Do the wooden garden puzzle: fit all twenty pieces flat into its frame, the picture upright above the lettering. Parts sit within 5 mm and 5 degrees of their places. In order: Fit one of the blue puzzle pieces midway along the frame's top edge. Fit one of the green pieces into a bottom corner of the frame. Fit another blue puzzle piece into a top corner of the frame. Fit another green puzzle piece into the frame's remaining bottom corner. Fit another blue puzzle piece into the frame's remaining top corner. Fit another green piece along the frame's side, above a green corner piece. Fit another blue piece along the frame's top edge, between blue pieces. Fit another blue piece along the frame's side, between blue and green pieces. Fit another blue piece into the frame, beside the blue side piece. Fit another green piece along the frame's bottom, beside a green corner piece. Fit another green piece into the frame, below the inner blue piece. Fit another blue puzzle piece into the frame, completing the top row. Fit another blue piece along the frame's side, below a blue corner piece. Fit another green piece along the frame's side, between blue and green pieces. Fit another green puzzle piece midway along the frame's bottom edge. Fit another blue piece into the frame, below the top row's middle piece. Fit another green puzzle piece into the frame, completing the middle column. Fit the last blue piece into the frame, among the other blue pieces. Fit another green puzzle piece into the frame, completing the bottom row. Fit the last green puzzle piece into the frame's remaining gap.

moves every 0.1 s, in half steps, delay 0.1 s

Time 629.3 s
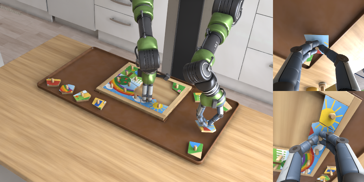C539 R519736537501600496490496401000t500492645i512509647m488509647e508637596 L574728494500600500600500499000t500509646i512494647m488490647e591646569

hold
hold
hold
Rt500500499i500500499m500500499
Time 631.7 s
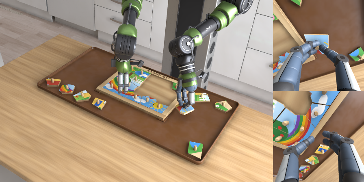C539 R484727540500599488521489403020t500481645i512518647m488518647e499643611 L552727521503600501526500403000t500509646i512494647m488490647e609646592

R310502523509458511500 L432500589506624501500
R329508520513460506500 L435508584506618501500
R356516517516462502500 L442518576504606502500
R398524511516468499500 L454528558504582502500
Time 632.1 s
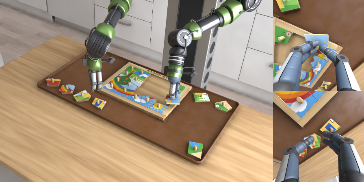C539 R457729543499600494542495409020t500481645i512518647m488518647e491641606 L542728534505600501463503407000t500509646i512494647m488490647e616645593

R436530508513476499500 L469532541504556502500
R467524505509484499500 L484526522
L493514512502514503500
L499506506
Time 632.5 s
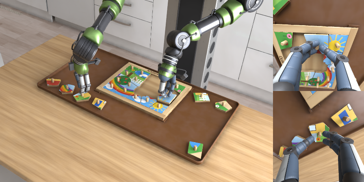C539 R449733544501600500551500414020t500481645i512518647m488518647e487638600 L538733539505600502441504419000t500509646i512494647m488490647e616645592

hold
hold
hold
hold
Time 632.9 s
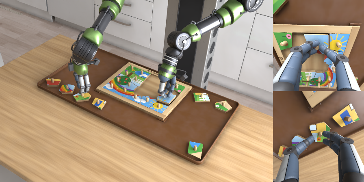C539 R449733544500600500552500414020t500481645i512518647m488518647e487638600 L538733539504600502441504420000t500509646i512494647m488490647e616645592

hold
hold
R502498499
hold
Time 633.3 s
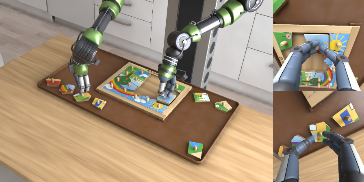C539 R449733544500600500552500414020t500481645i512518647m488518647e487638600 L538733539504600502441504420000t500509646i512494647m488490647e616645592

hold
hold
hold
R502514503t500504500i500495500m500494500 L501500502
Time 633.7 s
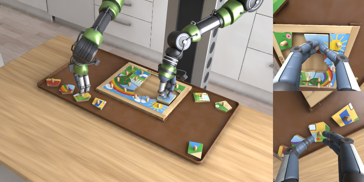C539 R449733543500600500552500414020t500481645i512518647m488518647e487637599 L538733539504600502441504420000t500509646i512494647m488490647e616645592

R502526503 L501502502
R502530503t500504500i500495500m500494500 L501504502
R501524502t500504500i500494500m500494500 L500506500
R501514502t500504500i500495500m500494500 L500510500
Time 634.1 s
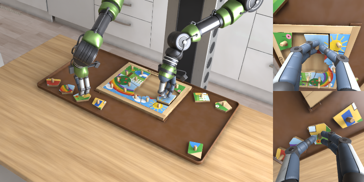C539 R449737543500600500552500414010t500485645i512513647m488511647e485636597 L538734539504600502441504420000t500509646i512494647m488490647e616645592

Rt500504501i500494500m500494500 L501512502
Rt500504500i500494499m500494499 L501512502
Rt500505500i500494500 L500510500
Rt500503499i500498499
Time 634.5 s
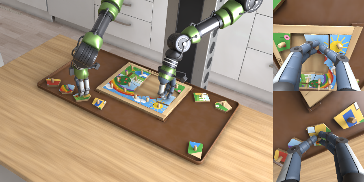C539 R449738543500600500552500414001t500489646i512508647m488506647e485635596 L538736539504600502441504420000t500509646i512494647m488490647e615645592

R501496502m500498499 L501502497
R501484502t500502498 L501500497
R501466502 L501500497
R501446502 L499502498
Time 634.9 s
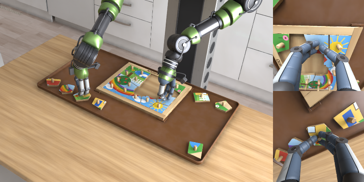C539 R449736543500600500552500414001t500489645i512508647m488506647e486636598 L538736538504600502441504420000t500509646i512494647m488490647e615645592

R501436502 L500502500
R501448502
hold
hold
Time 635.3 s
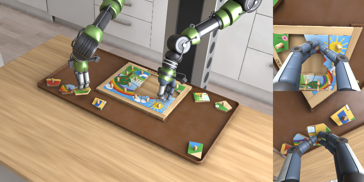C539 R449728544500600500552500414001t500489645i512508647m488506647e488639603 L538736538503600502441504420000t500509646i512494647m488490647e614645592

R500494500
hold
hold
Lt500498499
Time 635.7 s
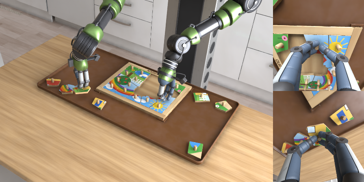C539 R449727543500600500552500414001t500489645i512508647m488506647e488639603 L538736538504600502441504420000t500509646i512494647m488490647e614645592

Lt500501499i500498499m500500499
Lt500506500i500492500m500496500
Lt500509500i500488500m500493500
Lt500508500i500489500m500492500
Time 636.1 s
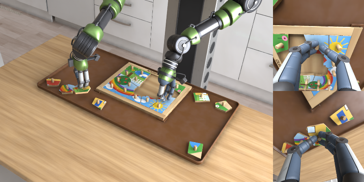C539 R449727543500600500552500414001t500489645i512508647m488506647e488639603 L538736538504600502441504420009t500514645i512488647m488487647e614645592

hold
Lm500497500
hold
hold
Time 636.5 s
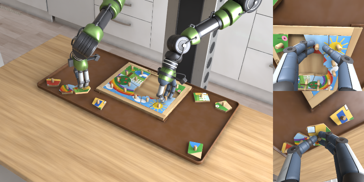C539 R449727543500600500552500414001t500489645i512508647m488506647e488639603 L538736538504600502441504420020t500519645i512482646m488482646e614645592

hold
R504500502500498500500 L501496502
R527498504500480500500 L501480502
R554498506500460500500 L503462501499498498500
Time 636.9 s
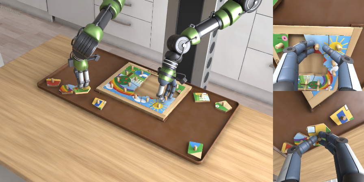C539 R449727543500600500553500415001t500489645i512508647m488506647e488639603 L538736538504600502441504420020t500519645i512482646m488482646e615645592

R591498508500436500500 L505452490497488499500
R622498509502422499500 L511454474497472499500
R646500513502410499500 L522468445498450501500
R660500511501404497500 L531482416497428499500
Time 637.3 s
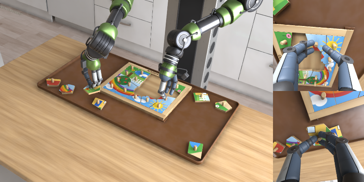C539 R466727545500600501581500441001t500489645i512508647m488506647e497644614 L539729535503600501450503413020t500519645i512482646m488482646e615645593

R665500512500400496500 L541494386496412500500
R665500512501400494500 L546498368496400500500
R666500514501400494500 L549498359496394500500
R668500513501400494500 L552498355494390499500
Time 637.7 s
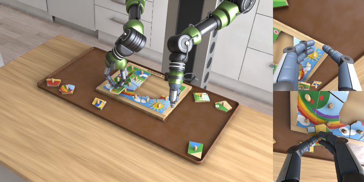C539 R492727547501600502600499491001t500489645i512508647m488506647e503647626 L546728516502600502498502400020t500519645i512482646m488482646e605647589

R669498515498398494500 L552498355494390499500
R671498514498398494500 L552498352494388499500
R669500515497398492500 L552498352494388499500
R667502511499400491500 L552498355497390499500
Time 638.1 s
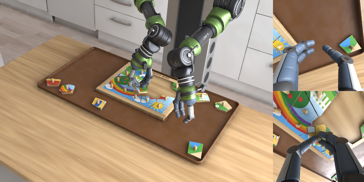C539 R518727549502600503589497545001t500489645i512508647m488506647e505647633 L554729494500600501555501416020t500519645i512482646m488482646e592647575

R652510511499406491500 L548500364497396499500
R632518510500414493500 L545506381497406499500
R598528508498432494500 L534516412499426498500
R564534507498452494500 L524524444499448498500
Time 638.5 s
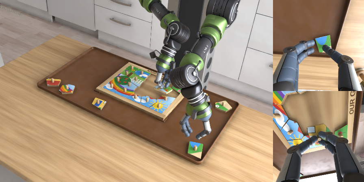C539 R540730550503600505558495581001t500489645i512508647m488506647e506647633 L561730474499600500589501455020t500519645i512482646m488482646e582642553

R534526504500472496500 L513520472
hold
hold
R501502502499500498500
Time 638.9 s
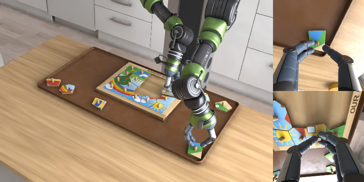C539 R544733551504600505548494588001t500489645i512508647m488506647e507647632 L563733470500600500594500466020t500519645i512482646m488482646e580639546

R501500502
hold
hold
R499500503 L498512501t500497500i500504500m500504500
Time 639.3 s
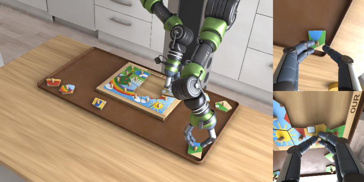C539 R544733551504600505548494587001t500489645i512508647m488506647e507647632 L563733470500600500594500466020t500519645i512482646m488482646e580639546

R499502503501498497500 L497524502t500496500m500505500
R499504503i500497499m500497499 L497530502t500496500i500504500
R499506503 L497524502t500496500i500505500m500505500
R499508503500500500500 L499514503t500496500m500505500
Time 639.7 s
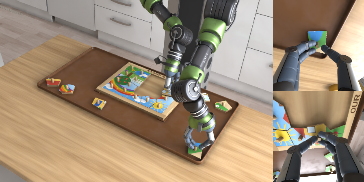C539 R544734551505600505547493588001t500489645i512508647m488506647e506647632 L562737470500600500594500466011t500514645i512486646m488487646e578637543

R499512503 Lt500496500i500505500m500505500
R501512502 Lt500496500i500505500m500505500
R501510502 Lt500496500i500505500m500505500
R502506499 Lt500501500i500501500m500505500
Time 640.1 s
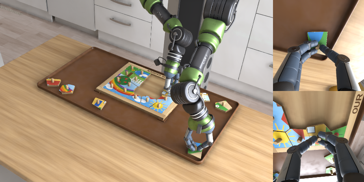C539 R544736551505600505548493588001t500489645i512508647m488506647e507647632 L562738470500600500594500466002t500511646i512491647m488492647e578637543

R502502499 L501496502t500498499i500502499m500502499
R502502499500498500500 L499484503m500500499
R503500501 L498466501t500496499i500503499m500501499
R503502501 L498446501
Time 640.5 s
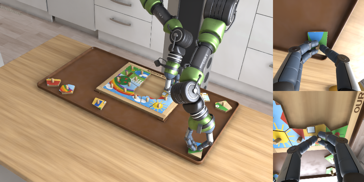C539 R544736550505600505547493588001t500489645i512508647m488506647e507647631 L562736470500600500594500466002t500510645i512491647m488492647e579638544

L499434503
L502446503
hold
L501486502
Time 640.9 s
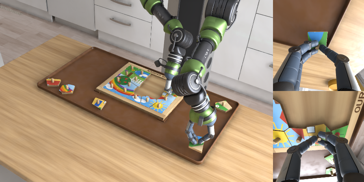C539 R545736551505600505547493588001t500489645i512508647m488505647e508647631 L562728470500600500594500466001t500510645i512491647m488492647e581640549

hold
hold
hold
Rt500501500i500499500m500499500
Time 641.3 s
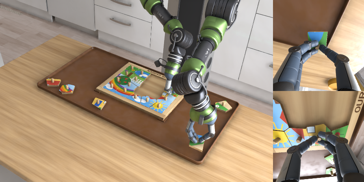C539 R545736550505600505547493588001t500489645i512508647m488505647e508647631 L562727470500600500594500466001t500510645i512491647m488492647e581640549

Rt500499500i500499500m500501500
Rt500498500i500502500m500502500
Rt500497500i500503500m500503500
Rt500496500i500504500m500504500
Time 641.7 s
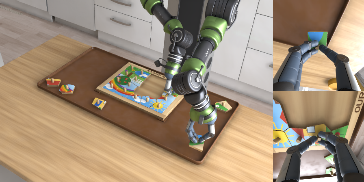C539 R545736550505600505547493588004t500487645i512509647m488506647e508647631 L562727470500600500594500466001t500510645i512491647m488492647e581640549

Rt500493500i500509500m500512500
R499500503t500496500i500510499
Ri500506500m500508500
Rt500499500
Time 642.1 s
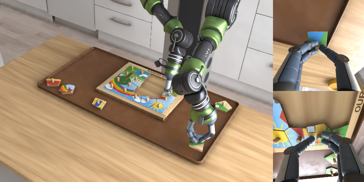C539 R545737550505600505547493588019t500481645i512518646m488517647e508647631 L562727470500600500594500466001t500510645i512491647m488492647e581640549

hold
hold
hold
R499488503
